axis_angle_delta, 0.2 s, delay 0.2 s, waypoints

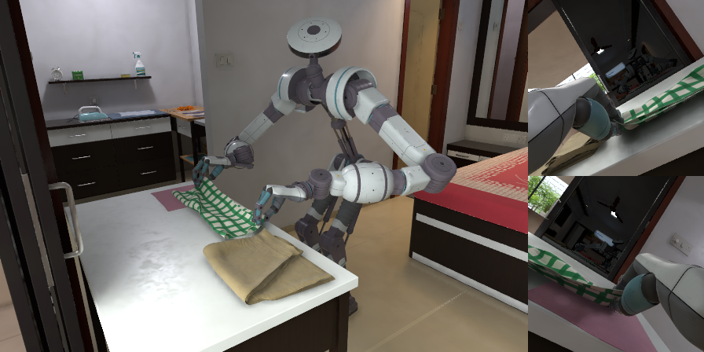R 729 -44 899, 70 1 -72, 72 1 70, 0, tips 21 49 154, 30 64 155, 5 60 154. L 719 419 897, 70 -1 -72, -72 -1 -70, 0, tips 19 -48 154, 31 -64 155, 8 -61 155. Base. Camera 1290 1363 1394, -51 -81 -30, -84 54 -3

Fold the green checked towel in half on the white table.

right position: -0.6 0.0 -0.4; rotation: -0.37 -0.73 -0.58 0.2; thumb: 0.5 4.0 -1.9; index: -0.1 -2.7 -1.2; middle: 0.2 -1.0 -0.6
left position: -0.6 -0.1 -0.5; rotation: -0.13 -0.33 0.93 0.2; thumb: 0.6 -3.9 -1.8; index: -0.3 2.5 -1.3; middle: -0.1 1.1 -0.7
base: 0.0 0.0 0.0
